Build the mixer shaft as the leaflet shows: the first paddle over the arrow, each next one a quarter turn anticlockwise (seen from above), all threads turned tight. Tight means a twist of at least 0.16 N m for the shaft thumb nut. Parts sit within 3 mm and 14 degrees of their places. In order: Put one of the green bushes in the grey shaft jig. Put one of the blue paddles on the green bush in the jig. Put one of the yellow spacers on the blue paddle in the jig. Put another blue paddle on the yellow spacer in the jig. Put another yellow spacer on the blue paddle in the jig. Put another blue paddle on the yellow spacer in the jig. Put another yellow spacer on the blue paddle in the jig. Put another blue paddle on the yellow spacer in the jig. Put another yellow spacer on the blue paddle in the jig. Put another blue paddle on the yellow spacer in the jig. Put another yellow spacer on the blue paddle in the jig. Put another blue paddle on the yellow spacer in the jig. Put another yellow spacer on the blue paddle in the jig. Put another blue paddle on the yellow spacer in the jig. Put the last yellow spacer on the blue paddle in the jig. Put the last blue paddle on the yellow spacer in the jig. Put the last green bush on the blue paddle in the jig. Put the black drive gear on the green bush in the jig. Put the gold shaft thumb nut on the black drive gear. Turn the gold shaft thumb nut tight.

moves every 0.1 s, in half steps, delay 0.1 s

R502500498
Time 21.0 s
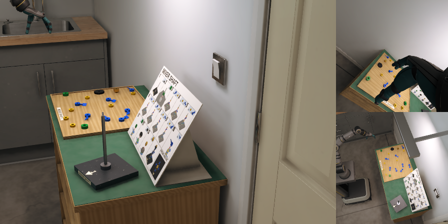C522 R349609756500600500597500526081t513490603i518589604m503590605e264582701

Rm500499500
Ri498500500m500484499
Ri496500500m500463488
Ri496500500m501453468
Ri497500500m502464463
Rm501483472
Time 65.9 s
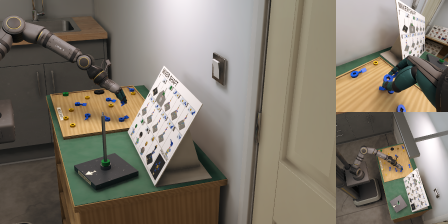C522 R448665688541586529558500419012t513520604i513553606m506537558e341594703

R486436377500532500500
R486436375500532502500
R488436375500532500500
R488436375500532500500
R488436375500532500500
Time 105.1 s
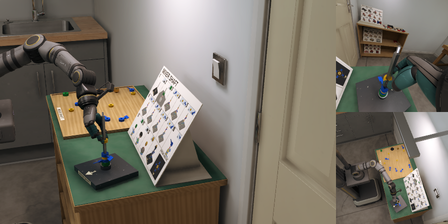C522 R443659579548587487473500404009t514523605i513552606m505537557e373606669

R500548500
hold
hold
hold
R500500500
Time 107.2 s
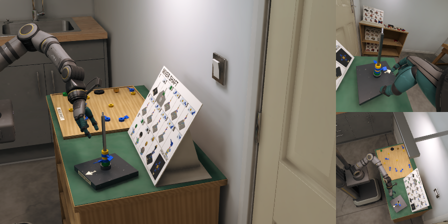C522 R432658599549586488476500403032t512509604i512570605m505536562e362599687

R517500640500490500500
R517502640500488500500
R517504640500486500500
R517506640502484500500
R518506638502480500500
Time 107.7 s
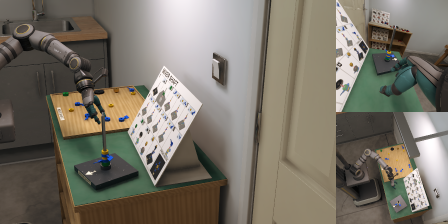C522 R436658627550586492484500401032t512509604i512570605m505536562e352603702

R518510638502476500500
R518512638500474500500
R518516638500470500500
R520516638500470500500
R518520636500468502500e466518523
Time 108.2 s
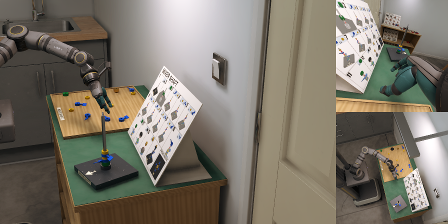C522 R439660656550586500500500400032t512509604i512570605m505536562e342606711

R520522636500466502500e468520522
R517530628500468500500
R517542614500470500500
R516552585502476500500
R514560553502484500500
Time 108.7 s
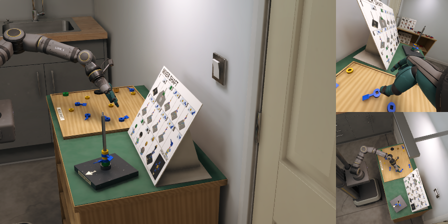C522 R443665683549587510522499402032t512509604i512570605m505536562e336611715

R511552524502490500500
R505534507
R502516500
hold
hold
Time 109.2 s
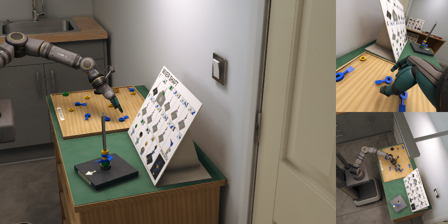C522 R444674690548587514529500404032t512509604i512570605m505536562e337614716

hold
hold
hold
R500498498
R501498496
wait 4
R504510488t500505500i500495500
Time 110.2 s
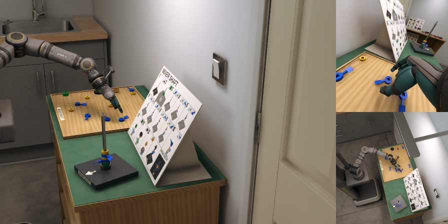C522 R444674689548587515529500404032t512509604i512570605m505536562e337614716

R508522477
R511536469t500505500i500495500
R510544471t500504500i500495500
R507546479t500504500i500495500
R504540486t500504500i500495500
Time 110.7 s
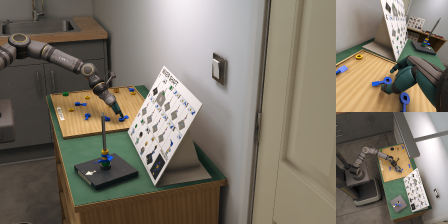C522 R446680685548587515529500404023t513514604i513563605m505536562e340615715

R501528494t500504500i500495500
Rt500504500i500495500
Rt500504500i500495500
Rt500504500i500495500
Rt499505500i500495500
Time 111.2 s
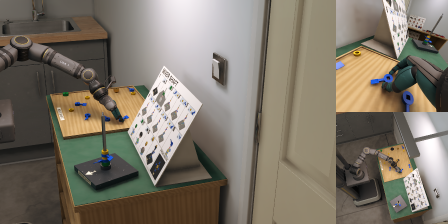C522 R446684684548587515529500404015t513518605i513556605m505536562e341618715

Rt499505500i500495500
R500502498t499503500
R500496498t500505499i501496499m500500499
R501476496t500506498i501494498m500500497
R500450488500502500500t500509498i501493498
R499428465500504500500t500506499i501494499m500500497
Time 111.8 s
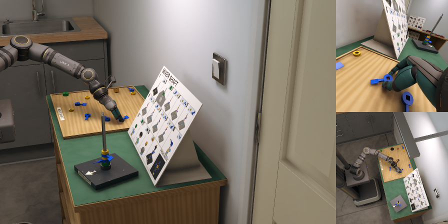C522 R446683684548587515529500404011t513521605i513553606m506536561e341617715

R497418437500508500500m500500498
R495418410500510500500m500500498
R492418392500514500500t500506499
R491418381500514500500
R492418377500516500500
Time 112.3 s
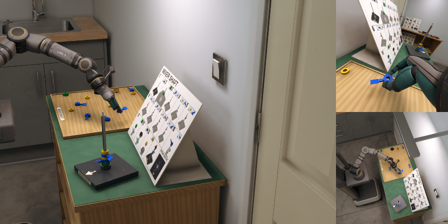C522 R445668672549586512525500403011t513521605i513553606m506536558e341607711

R492418377500514500500
R492418377500516500500
R492418379500514500500
R492420377500516500500
R490422375500514500500
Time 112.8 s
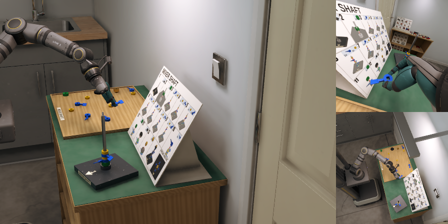C522 R444651648550587507514500401011t513521605i513553606m506536558e345596702

R491426373500514500500
R491432371498514500500e532478446
R491438369498516500500
R492444365498516500500
R492450363500516500500
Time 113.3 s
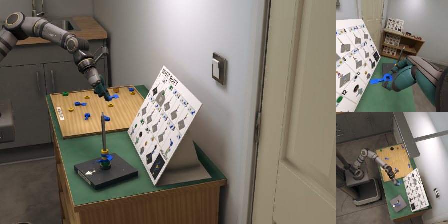C522 R442637622550587502504500400011t513521605i513553606m506536558e350590691

R490458361500516500500
R490466363500514500500
R492476379500512500500
R492484402500510500500
R495492439
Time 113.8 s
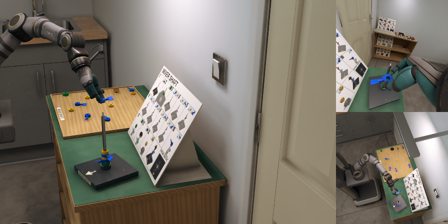C522 R440629595549587497494500400011t513521605i513553606m506536558e358588676

hold
hold
hold
Rt501506499i500494498
hold
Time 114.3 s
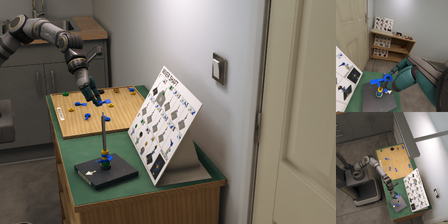C522 R439628587549587496491500400011t513521605i513553606m506536558e361589671

hold
hold
R502500500
hold
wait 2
R509502481500494500500
